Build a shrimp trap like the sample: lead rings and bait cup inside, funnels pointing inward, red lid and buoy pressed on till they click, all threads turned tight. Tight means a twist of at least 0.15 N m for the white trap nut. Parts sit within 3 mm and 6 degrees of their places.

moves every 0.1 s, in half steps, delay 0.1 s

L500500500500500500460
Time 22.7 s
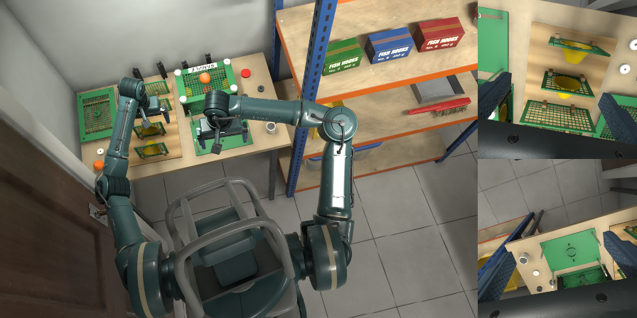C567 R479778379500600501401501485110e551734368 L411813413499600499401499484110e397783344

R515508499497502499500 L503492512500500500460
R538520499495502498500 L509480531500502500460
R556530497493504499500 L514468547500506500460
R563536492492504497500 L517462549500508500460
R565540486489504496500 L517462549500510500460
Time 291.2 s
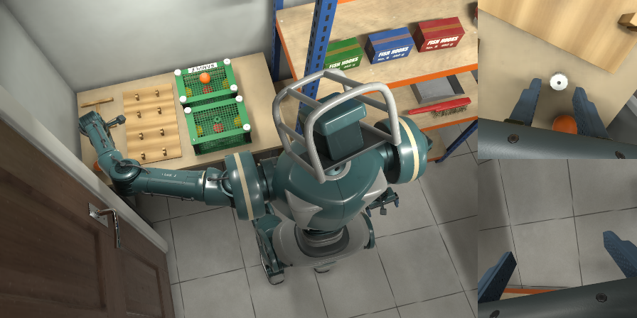C567 R638948374532592477408525471110e634825396 L369847404500600500540500408041e412767348

L501534497
L501536497
L502530499
L500518500
L500506500500500500481
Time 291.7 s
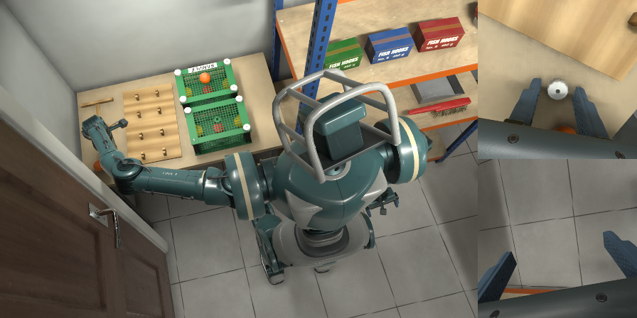C567 R638948374532592477408525471110e634825396 L369855403500600499540499409041e413770350

hold
hold
hold
L500496500500500500490
L502480499500500500490
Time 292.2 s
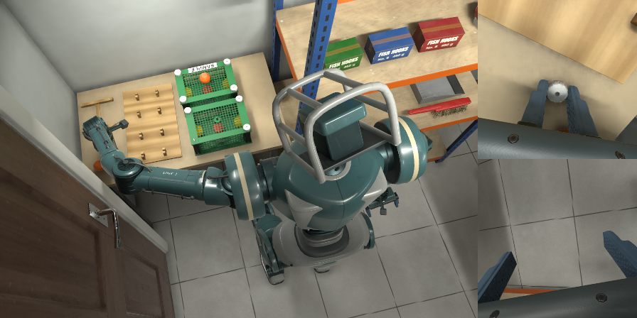C567 R638948374532592477408525471110e634825396 L369855403500600499540500408024e413770350

L509460500500500500490
L539452499
L573452500
L593452499
L602452499
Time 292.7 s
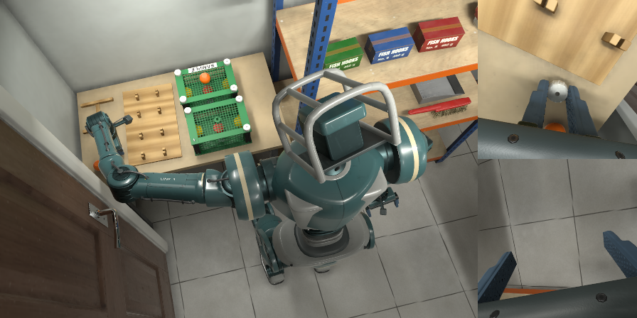C567 R638948374532592478408525471110e634825396 L380844403499600500540500408024e411765338

L606452499
L609452500
L609452500
L606454499
L606454499
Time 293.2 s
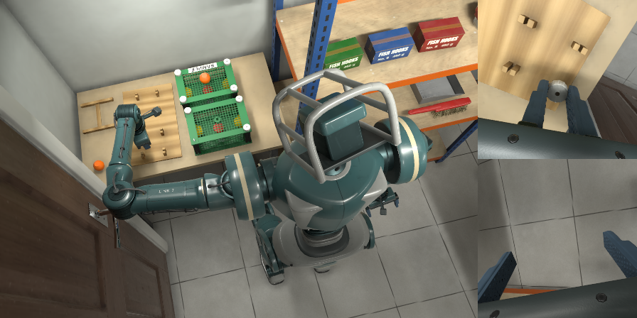C567 R638948374532592477408525471110e634825396 L405832404499600500540501409024e412763330

L607454501
L607452501
L605454500
L596462500e498488532
Re494498496 L578472500e499486534
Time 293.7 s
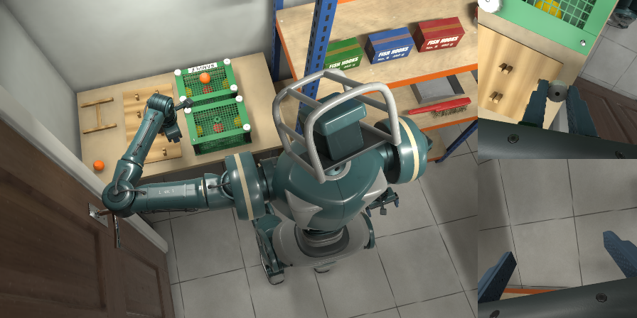C567 R638948374532592477408525471110e633825396 L436818404499600500541501409024e411761334

L547498499
L520520499
L506520499
hold
hold
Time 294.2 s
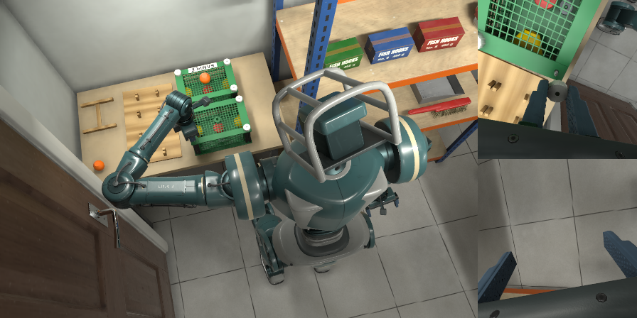C567 R638948374532592477408525471110e633825395 L445819403500600500541500409024e411761337

hold
L500518504
L502534508
L503536505
L502530504
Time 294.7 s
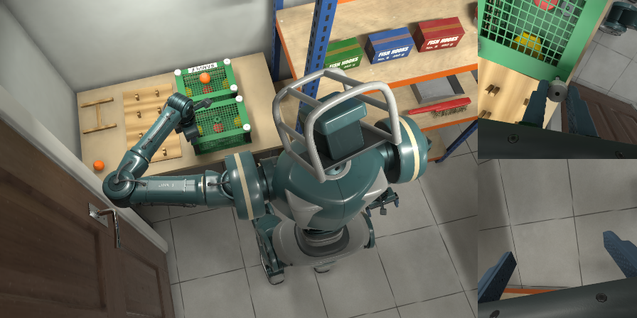C567 R638948374532592477408525471110e633825395 L446824405500600500540500409024e411762338

L503522501
L500516500
L500508500
hold
hold
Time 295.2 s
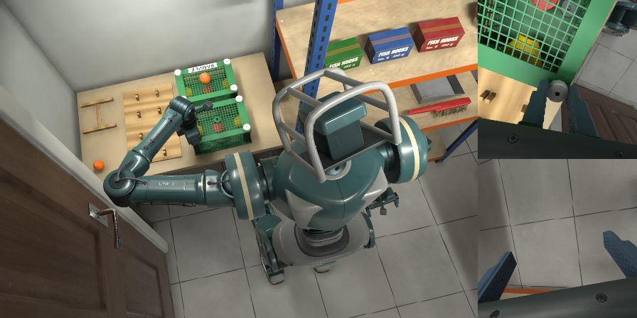C567 R638948374532592477408525471110e633825395 L446828405500600500540500409024e411763339

L500500500500456500507
L498502501500420500500
L498504501500438500500
L498506501500484500500
L500506500500546500500
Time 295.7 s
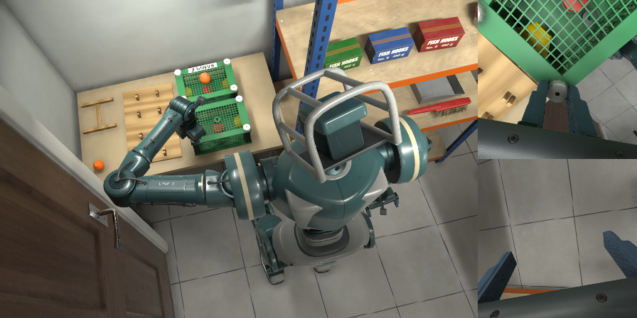C567 R638948374532592477408525471110e633825395 L446829405500600500571500430024e411763339

L500502500500596500500
Re501500502 L500502500500618500500e499494503
L500502500500622500500
L500502500501622502500
L500502500501620502500
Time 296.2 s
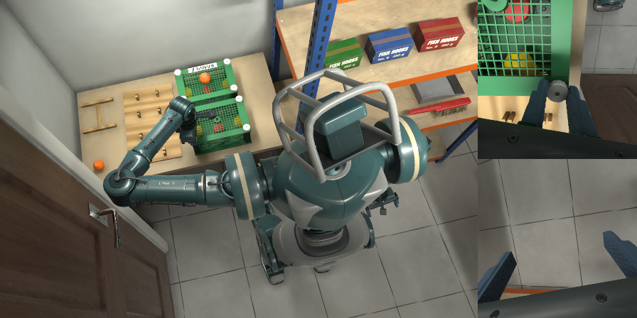C567 R638948374532592477408525471110e633825396 L446829405500600500479500402024e411762339

L500502500500620500500
L500502500500622500500
L500502500500622500500
L500502500500620500500e498496501
L500502500500620500500
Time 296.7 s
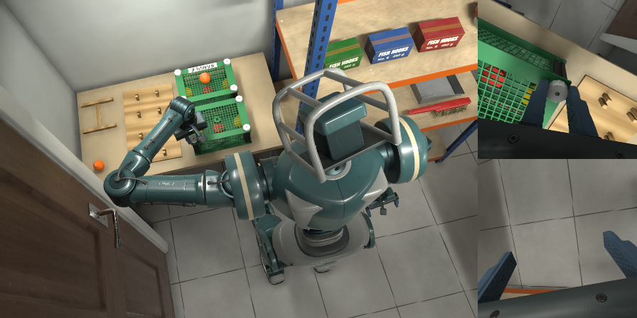C567 R638948374532592478408525471110e633824396 L446829405500600500403500476024e411763339

L500502500500620500500
L500502500500620500500
L500502500501620502500
L500502500501620502500
Re501500502 L500502500500620500500e500494500
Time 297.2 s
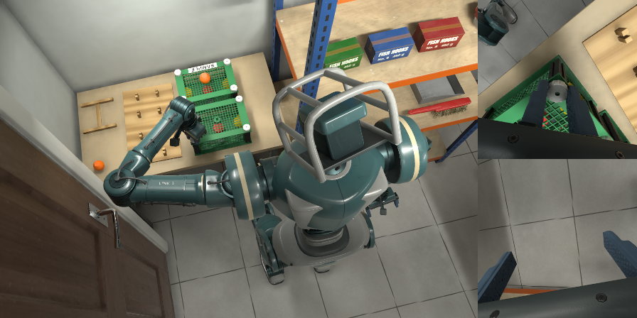C567 R638948374532592477408525471110e633824395 L446829405500600500436500576024e411763339

L500502500500622500500
L500502500500620500500
L500502500500620500500
L500502500500620500500
L500502500500622500500
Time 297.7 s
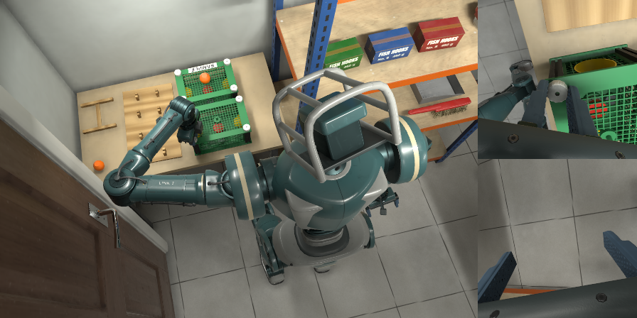C567 R638948374532592477408525471110e633825396 L446829405500600499540500591024e411762339

L500502500500622500500
Re501500502 L500502500500620500500e500494500
L500502500500620500500
L500502500500620500500
L500502500502604499510
